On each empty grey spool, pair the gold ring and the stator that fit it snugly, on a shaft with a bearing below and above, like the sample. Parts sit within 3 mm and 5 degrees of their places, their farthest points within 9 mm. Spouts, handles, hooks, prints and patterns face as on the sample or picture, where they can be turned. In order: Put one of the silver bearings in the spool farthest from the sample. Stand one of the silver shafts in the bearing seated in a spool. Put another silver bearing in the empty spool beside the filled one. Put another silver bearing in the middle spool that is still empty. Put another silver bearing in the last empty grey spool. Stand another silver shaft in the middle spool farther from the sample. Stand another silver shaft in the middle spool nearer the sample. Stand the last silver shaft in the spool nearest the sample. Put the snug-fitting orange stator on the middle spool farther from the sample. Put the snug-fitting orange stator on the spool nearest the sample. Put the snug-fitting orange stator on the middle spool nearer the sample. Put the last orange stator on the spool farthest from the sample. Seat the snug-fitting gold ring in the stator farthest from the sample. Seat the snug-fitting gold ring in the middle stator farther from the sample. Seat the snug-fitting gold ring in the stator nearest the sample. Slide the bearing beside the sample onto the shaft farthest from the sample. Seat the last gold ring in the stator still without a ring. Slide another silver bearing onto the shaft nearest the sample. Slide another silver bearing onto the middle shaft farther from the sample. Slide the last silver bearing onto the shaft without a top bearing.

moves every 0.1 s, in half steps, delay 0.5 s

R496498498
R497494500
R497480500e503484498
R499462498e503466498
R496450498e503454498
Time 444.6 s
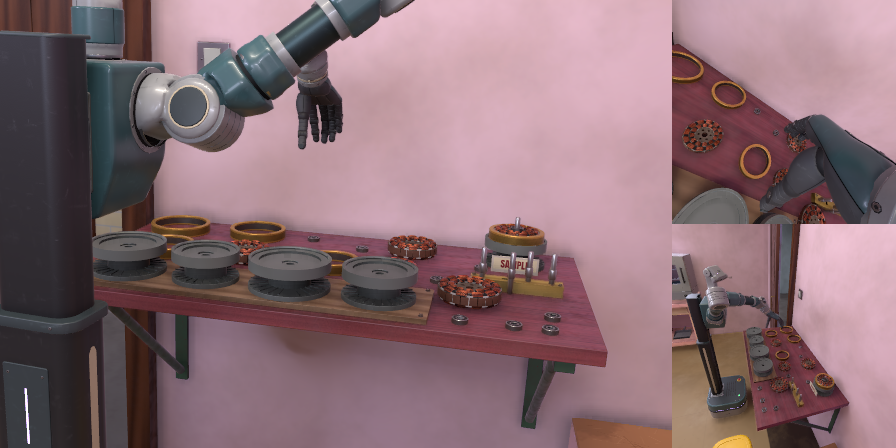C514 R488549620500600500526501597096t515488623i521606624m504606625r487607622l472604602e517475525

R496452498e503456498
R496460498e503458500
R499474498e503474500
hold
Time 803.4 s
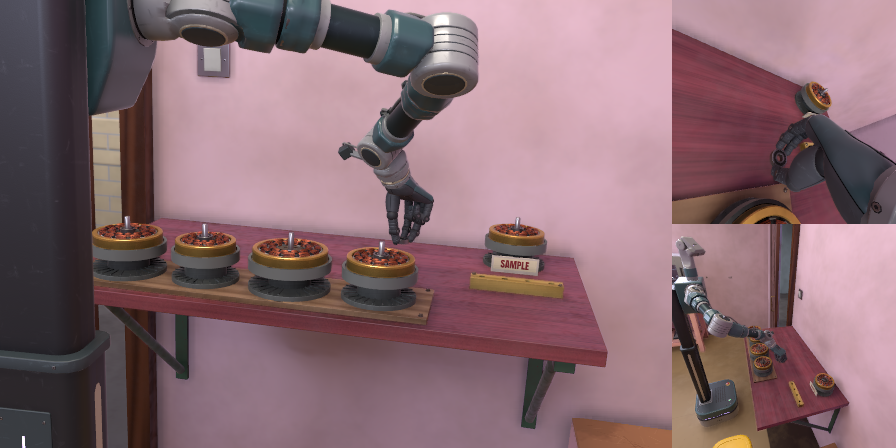C514 R530590608500600500564500576022t515529625i524566625m506565626r491541557l479541552e537502519

R395458462
R396462464498496501500
R401466465
R417484470500496500500
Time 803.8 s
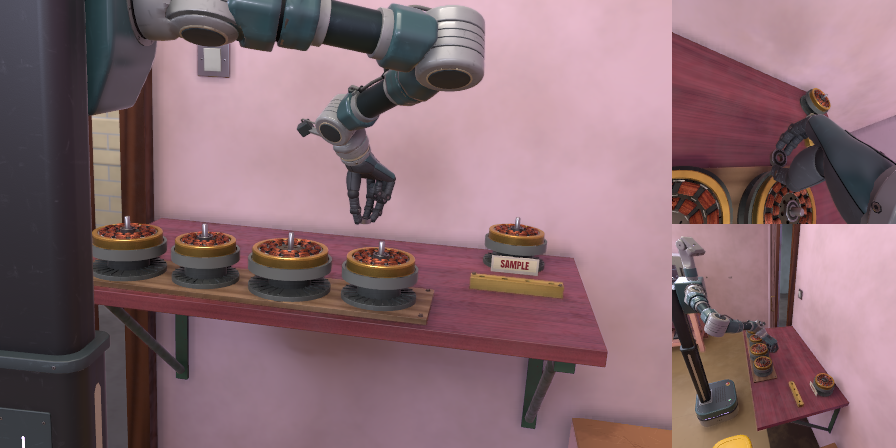C514 R510580601500600501563500578022t515529625i524566625m506565626r490542556l478542551e538500517

R437506477
R465520485
R482522492
R494514497
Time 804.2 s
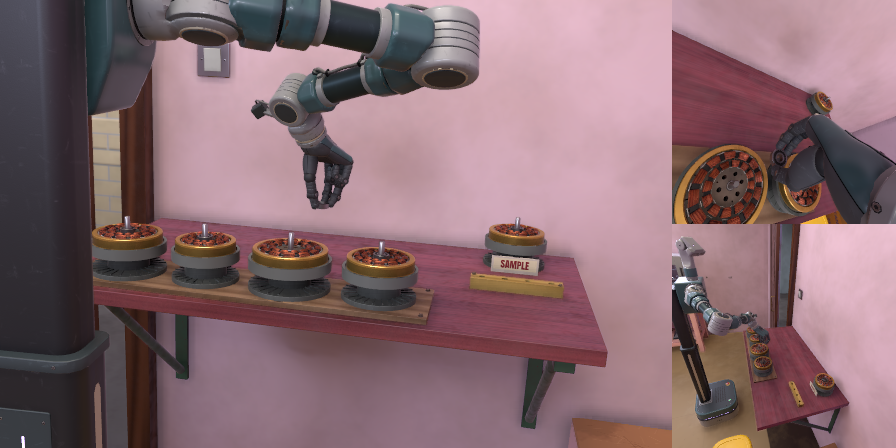C514 R489572593500600500561500579022t515529625i524566625m506565626r490542556l478542551e537501523

hold
hold
hold
hold
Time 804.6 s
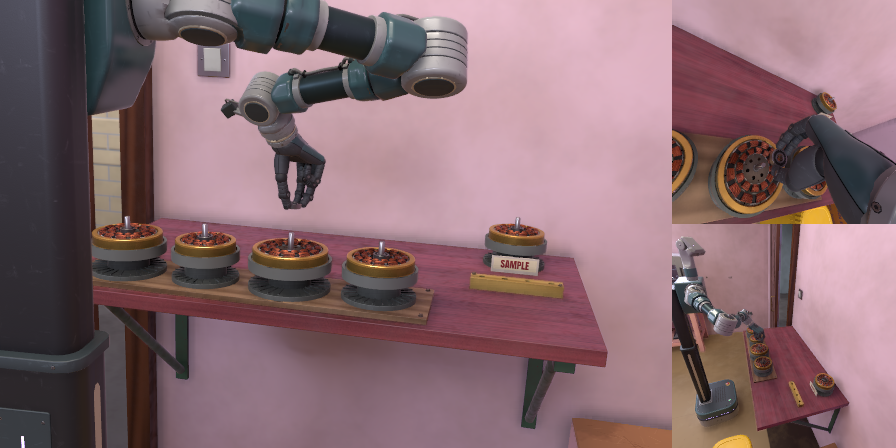C514 R481575590500600500560500580022t515529625i524566625m506565626r490542556l478542551e534505528

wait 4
R497500499
hold
hold
R499498498
hold
R499502498
R496520497e501500502
R495538496
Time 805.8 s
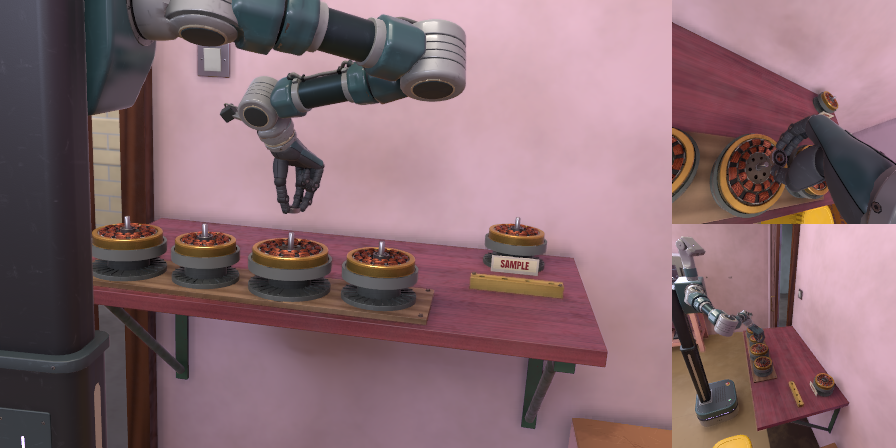C514 R481576590499600500560500580022t515529625i524566625m506565626r490542556l478542551e534505528

R495542496
R496536497
R497522499
R498512496
R498508496
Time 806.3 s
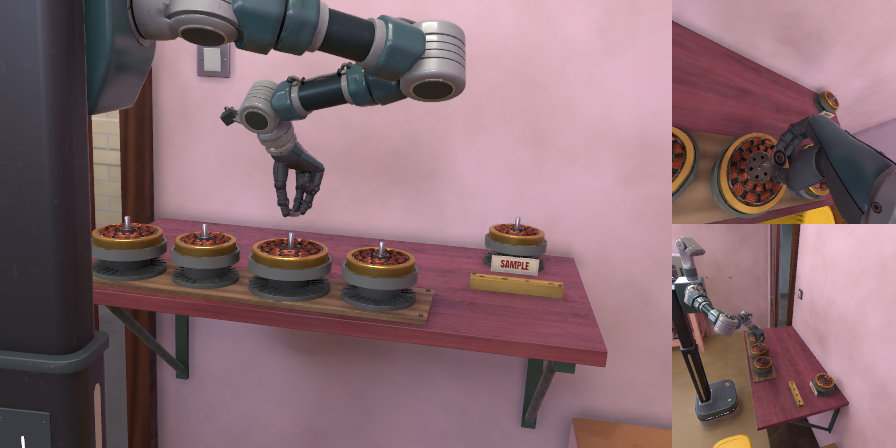C514 R481579590499600500560500580022t515529625i524566625m506565626r490542556l478542551e534506529

R499506498
R497506499
R497506499
hold
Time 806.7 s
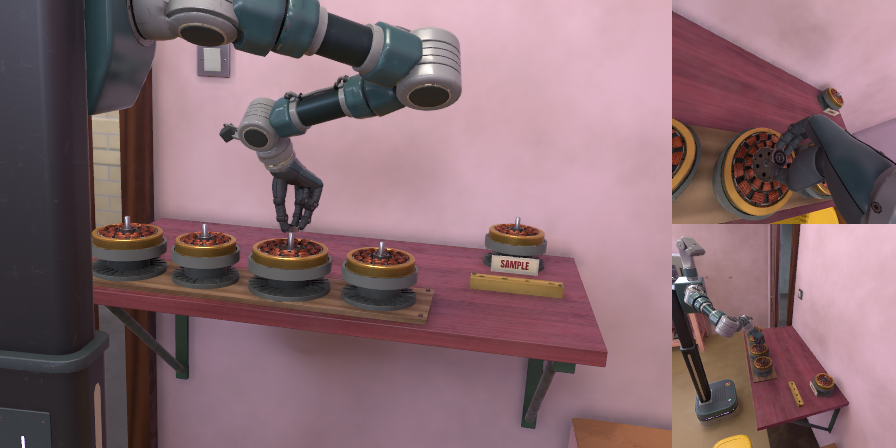C514 R480585590499600500560500580022t515529625i524566625m506565626r490542556l478542551e533509529

hold
hold
R496510497
R496518497
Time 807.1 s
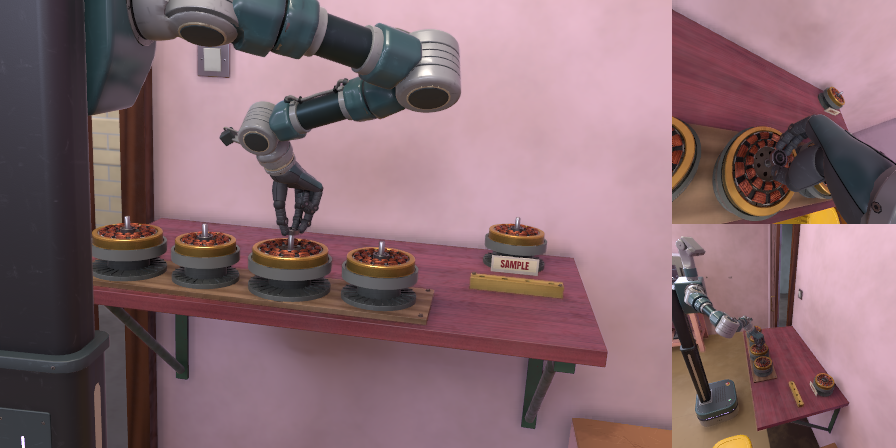C514 R480587590499600500560500580022t515529625i524566625m506565626r490542556l478542551e532509530

R496524497
R497522499t501510498i500495499m500494498r500501500
R499516498t500503499i500498499m500498499r500501500
Rt500499500i500501500m500501500r500499500
Ri500502500m500502500r500499500
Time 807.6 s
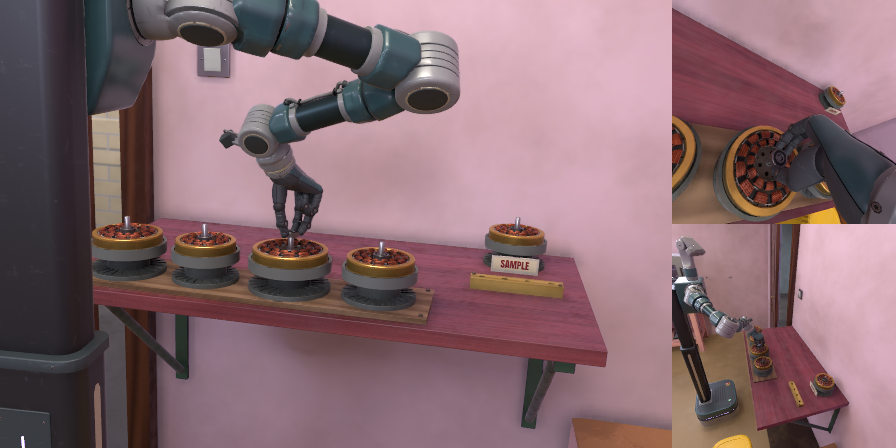C514 R480589590499600500560500580022t515529625i524566625m506565626r490542556l478542551e532510530

Rt500499500i500502500m500502500
Rt500498500i500503500m500503500
R496498497t500494500i500506500m500506500r500500501l500499501
Ri499504500m500505500r500498503
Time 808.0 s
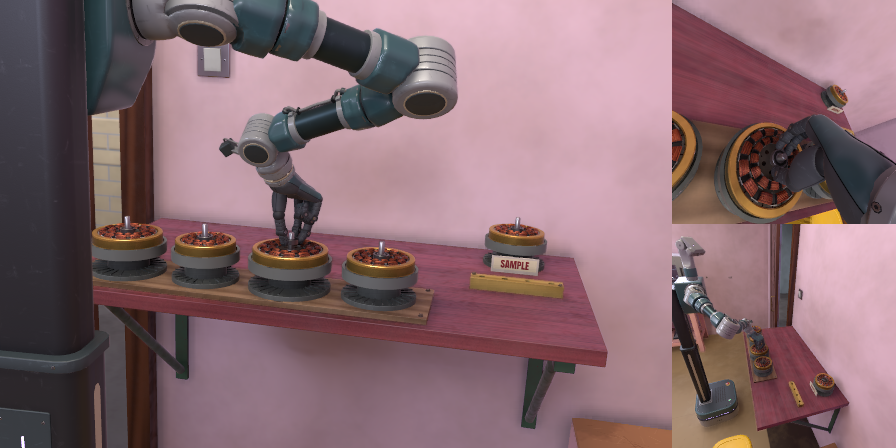C514 R480591590499600500560500580024t515527625i524567625m506566625r490543556l478542551e532512530

Ri499501500r500499506l500499504
Rr500499504
R497496499r500500503l501499506
R497486499498500501500t501498500r500501504
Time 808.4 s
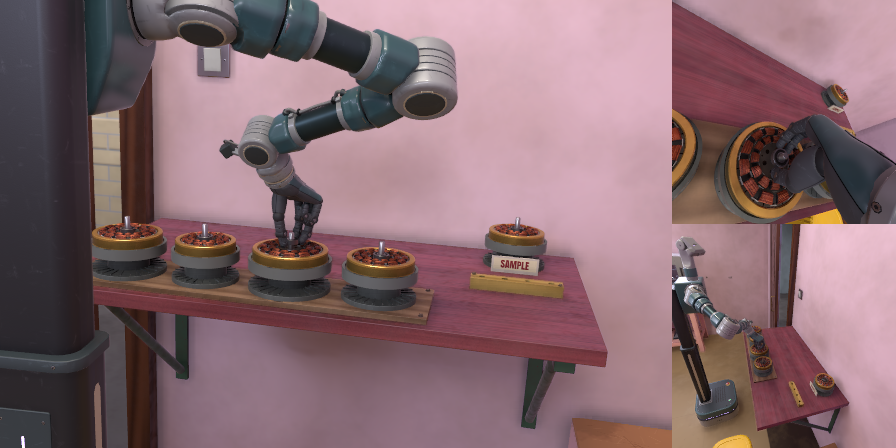C514 R480592590499600500560500580030t515525625i524571625m506570626r490542556l478541551e531512530

R497476499496500502500l501499504
R497482499r500500502l500500502
R497492499t500501500i500501500r500500502l500500501
Rr500499501
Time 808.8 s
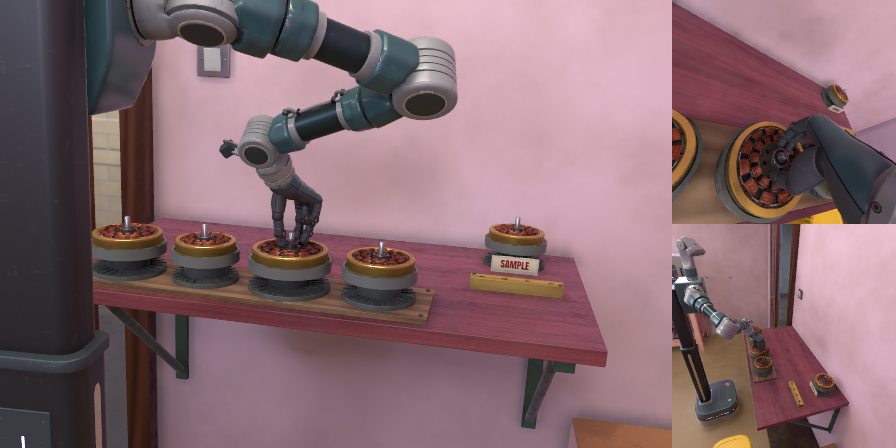C514 R480592590499600500560500580035t515522625i523572625m506573626r490540561l478540555e531512530

hold
Rt500503500i500498500m500497500r500500501
Rt500508500i500492500m500491500
Rt500512500i500489500m500487500
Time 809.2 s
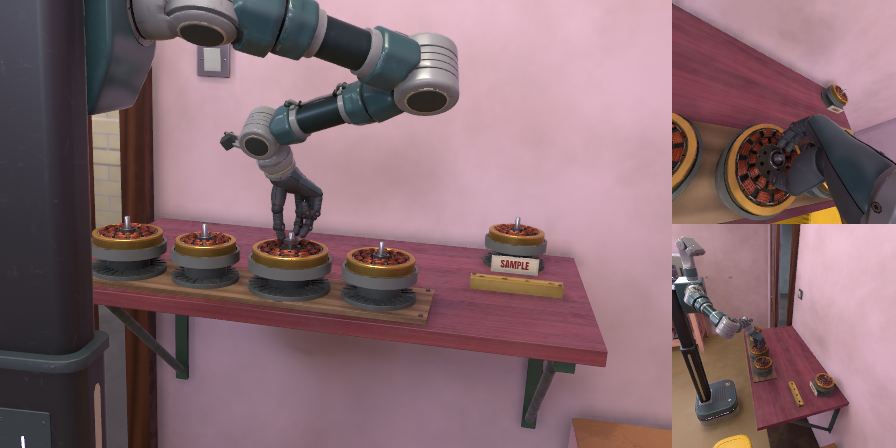C514 R480589590498600498560502580036t515522624i523572625m506573626r490540566l479539559e532510530

Rt500511500i500489500m500489500
Rt500504500i500495500m500497500
Rt500504500i500496500m500500499
R495500496t500505498i500498499m500494497r500500499
Rt501514495i499494498m500489496r500500497l500500498
Rt501510496i499495498m500490496
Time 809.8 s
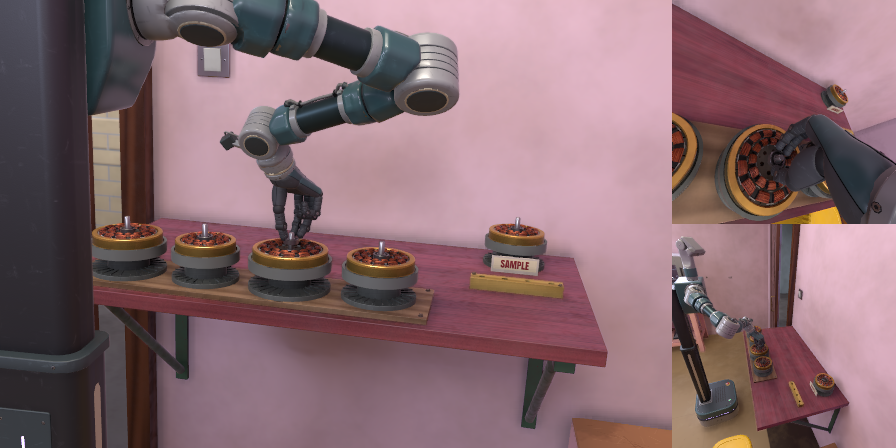C514 R480589590498600499560502580016t515532625i523562625m506564627r490541566l479539559e532510530

R495502496t501510496m499490496r500500497l501500497
R495506496t501510496m499489495r500500497
R495512496t501511496i500497499m499488495r500500497l501501498
R495520496t501512496r500500497l500500498e499502503
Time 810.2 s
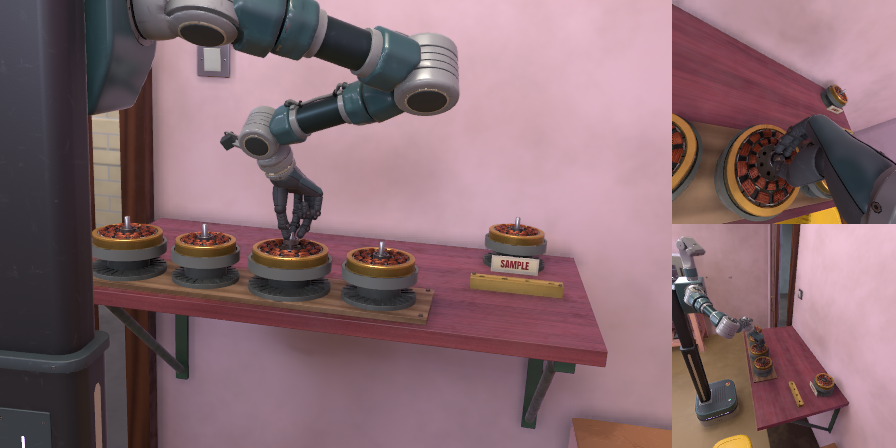C514 R480589590499600499560502580009t516537624i523559625m507564626r490541565l478539559e532510530

R495528496i499497499m500487495r500501498l500500498e497506504
R498532496t501513495i499496498r500501498l500501498e496510502
R497536495t501515494m500486494e496510502
R497536495t501516494i499496498r499501498
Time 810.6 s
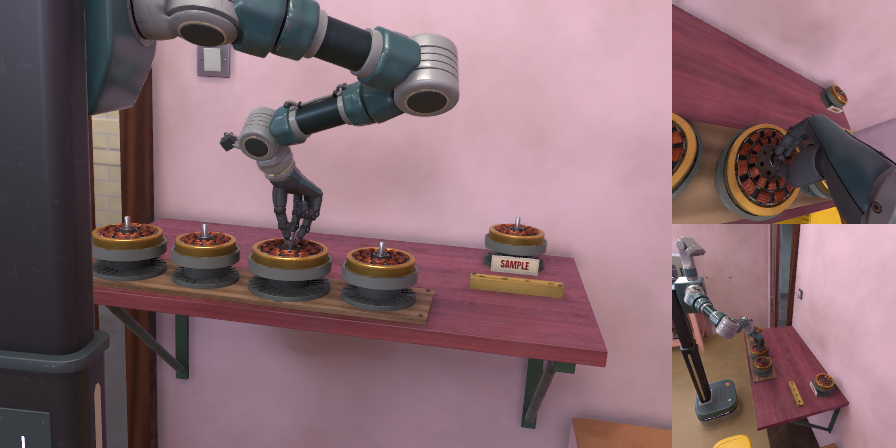C514 R480589590499600499560501580007t516538623i523556624m506564626r490540561l479540556e532511530

R497530495t501517493i499495498l500500499
Rt502518493m499485494
Rt502519492i499494498m499484493
Rm500483493
